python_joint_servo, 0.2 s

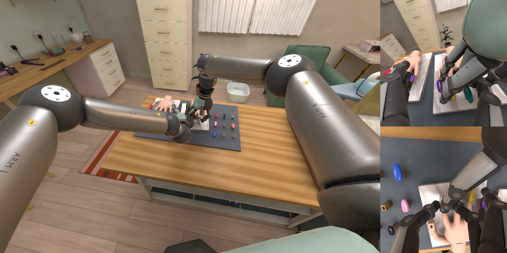R joints 101 17 -118 56 -69 25 58, 686 -178 888, 3 10 -100, 27 96 10, 10, tips 0 -16 145, 23 80 144, 0 12 146, -23 80 144. L joints 97 0 -125 87 -26 -54 -139, 708 -108 915, 89 -24 -39, -36 -89 -28, 126, tips 0 75 145, 23 -74 147, 0 -74 147, -23 -74 147. Torso joints 687. Camera 134 -17 1416, 69 -14 -71, -19 -98 0
right.servo_j([1.759, 0.295, -2.063, 0.982, -1.207, 0.442, 1.008])
right.gripper.move(0.010)
right.move_thumb(0.000, -0.016, 0.145)
right.move_index(0.023, 0.080, 0.144)
right.move_middle(0.000, 0.012, 0.146)
right.move_ring(-0.023, 0.080, 0.144)
left.servo_j([1.694, 0.008, -2.184, 1.517, -0.459, -0.941, -2.422])
left.gripper.move(0.126)
left.move_thumb(0.000, 0.075, 0.145)
left.move_index(0.023, -0.074, 0.147)
left.move_middle(0.000, -0.074, 0.147)
left.move_ring(-0.023, -0.074, 0.147)
torso.move(0.687)

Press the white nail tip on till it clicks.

right.servo_j([1.755, 0.292, -2.067, 0.972, -1.207, 0.449, 1.002])
right.gripper.move(0.000)
right.move_thumb(0.000, -0.010, 0.143)
right.move_middle(0.000, 0.004, 0.143)
right.move_ring(-0.023, 0.081, 0.144)
left.servo_j([1.670, -0.013, -2.224, 1.490, -0.444, -0.939, -2.438])
left.move_thumb(0.000, 0.076, 0.145)
torso.move(0.686)
